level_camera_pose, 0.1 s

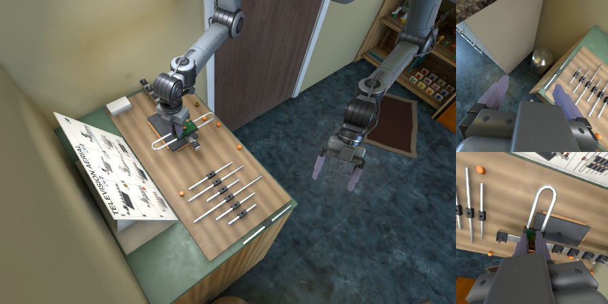R -149 827 613, 0 100 0, -89 0 45, 17. L 340 760 393, -22 76 -61, -94 0 34, 94. Base. Camera 967, 3 84 54, 100 -4 0
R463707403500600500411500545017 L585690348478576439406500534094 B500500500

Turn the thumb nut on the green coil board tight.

R462707404500600500439500579000
